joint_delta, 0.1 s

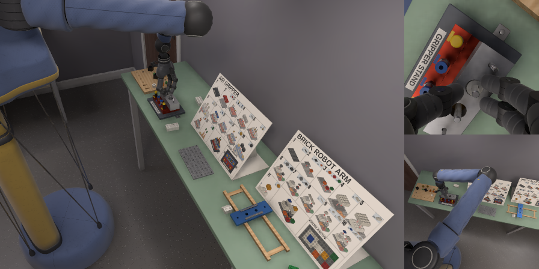R joints 87 41 -113 111 -67 -14 145, 664 -218 86, 4 -1 -100, 97 23 4, 20, tips 0 -21 177, 15 20 178, -15 21 178. Torso joints 911. Base. Camera -207 -1364 1004, 54 54 -65, 73 -69 4

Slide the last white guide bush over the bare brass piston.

R500500500500500500500506t500497500i500503500m500502500 B500500500
